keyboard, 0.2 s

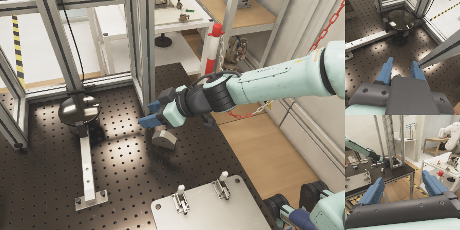R 592 268 564, -97 17 17, 15 -14 98, 94. L -39 485 427, -70 66 28, 37 0 93, 47. Camera 596, 3 75 66, 100 -5 0

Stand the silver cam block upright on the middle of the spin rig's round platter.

L> d34 f7 s7 q2 z12
